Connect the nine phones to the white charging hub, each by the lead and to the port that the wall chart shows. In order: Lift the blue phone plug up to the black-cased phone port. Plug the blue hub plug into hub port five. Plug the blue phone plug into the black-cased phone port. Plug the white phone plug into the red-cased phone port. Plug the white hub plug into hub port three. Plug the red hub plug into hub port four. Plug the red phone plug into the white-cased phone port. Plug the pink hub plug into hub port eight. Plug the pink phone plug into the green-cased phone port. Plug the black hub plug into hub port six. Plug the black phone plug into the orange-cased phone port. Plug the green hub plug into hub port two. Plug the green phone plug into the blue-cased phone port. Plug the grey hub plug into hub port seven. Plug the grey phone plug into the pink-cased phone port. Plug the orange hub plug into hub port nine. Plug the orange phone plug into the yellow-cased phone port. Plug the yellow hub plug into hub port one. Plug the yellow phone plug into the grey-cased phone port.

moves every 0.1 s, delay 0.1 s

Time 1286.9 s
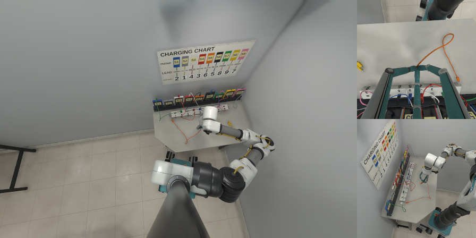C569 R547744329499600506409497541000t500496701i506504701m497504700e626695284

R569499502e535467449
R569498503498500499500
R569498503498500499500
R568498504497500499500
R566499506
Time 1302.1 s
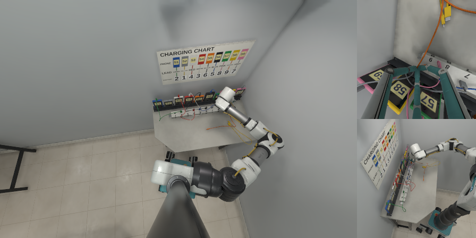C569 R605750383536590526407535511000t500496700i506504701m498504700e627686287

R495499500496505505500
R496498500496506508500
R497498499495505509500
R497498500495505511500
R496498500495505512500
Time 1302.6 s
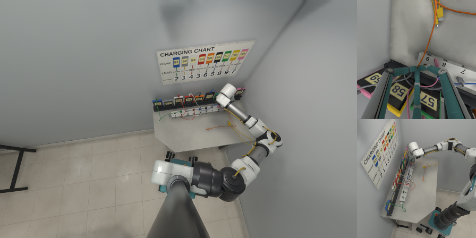C569 R603751382531593518405528515000t500496700i506504701m498504700e626686289

R497499500496505512500
R497500499496505512500
R497500499495504512500
R497501499494504512500
R497501500495504511500
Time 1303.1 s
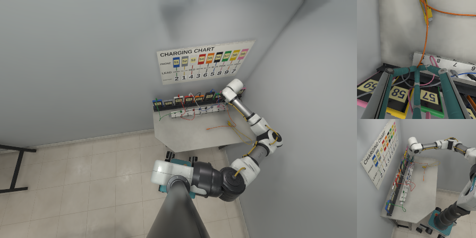C569 R602751382515598510403512521000t500496700i506504700m498504700e626685290

R497502499495504509500
R498502499497502506500
R498502498498501503500
hold
hold
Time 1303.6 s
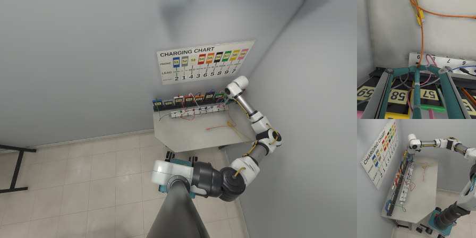C569 R600750382503600504403502525000t500496700i506504700m498504700e625684291

hold
hold
R499501499
R499500499
R499499499
R499498499
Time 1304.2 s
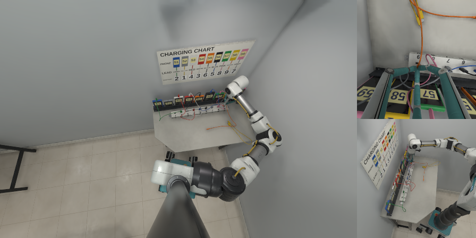C569 R600750382502600504403501525000t500496700i505504700m498504700e625684291

hold
R499498499
hold
hold
hold
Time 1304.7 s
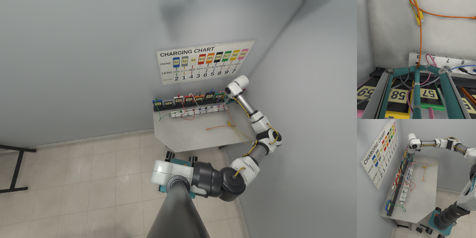C569 R600750382503600504403502525000t500496700i505504701m498504700e625684291

hold
R499498499501495498500
R498497499502491496500
R498496498504486493500
R498496498505484492500
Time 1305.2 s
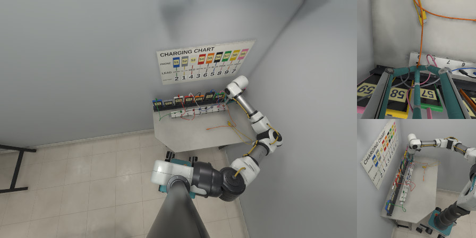C569 R600749382505600505402504519000t500496700i505504701m498504700e625684291

R498497497506483492500
R498498498507483492500
R498498498507483492500e509497488
R497499498507484492500
R497499498506484491500
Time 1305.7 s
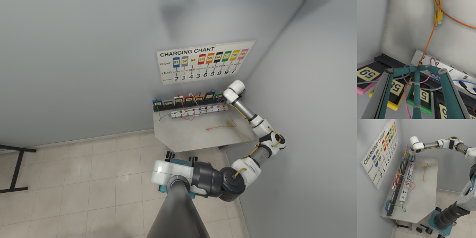C569 R600749382514598517401515494000t500496700i505505701m498504700e628684287

R497499497506484491500
R498499497506483490500
R498499497506483489500
R498499498506485489500
R497499498505487490500
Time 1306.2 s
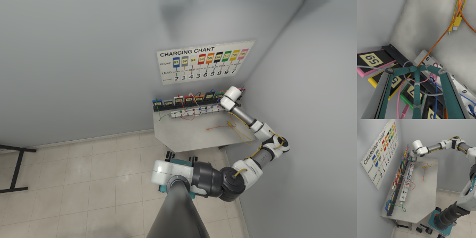C569 R600748382523592532410533471000t500496700i505505700m498504700e631683282

R498499499503492494500
hold
hold
hold
hold
R499498498496500499500
